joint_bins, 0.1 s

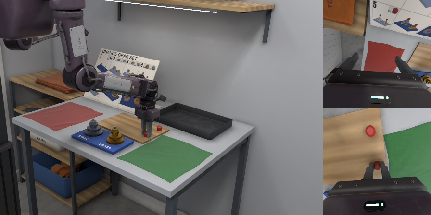R joints 2 3 13 73 -11 -75 12, 437 -313 27, 0 0 -100, -25 -97 0, 21. L joints 30 -3 8 70 -34 -102 28, 590 212 231, 0 0 -100, 0 -100 0, 110. Torso joints 945. Base. Camera -752 -1012 674, 83 44 -36, 48 -87 5

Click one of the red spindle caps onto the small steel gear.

126 127 129 135 127 123 128 23 128 128 128 128 128 128 128 255 128 128 128 128
